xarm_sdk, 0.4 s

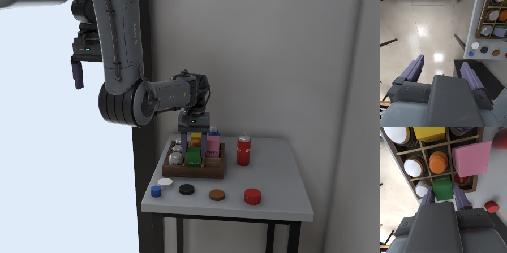R 417 -285 74, 0 0 -100, 19 -98 0, 48. L 320 -21 288, 0 0 -100, 0 -100 0, 94. Base. Camera -601 -572 555, 90 26 -35, 28 -96 0
right.set_servo_cartesian([417.5, -285.4, 73.8, -179.8, -0.2, 10.7])
right.set_gripper_position(437)
left.set_servo_cartesian([319.8, -21.2, 287.9, -180.0, 0.0, 0.0])
left.set_gripper_position(850)
base.move(0.0, 0.0, 0.0)

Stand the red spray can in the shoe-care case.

right.set_servo_cartesian([420.9, -290.4, 106.6, -179.8, -0.2, 9.7])
left.set_servo_cartesian([319.6, -21.3, 287.9, -180.0, 0.0, 0.0])
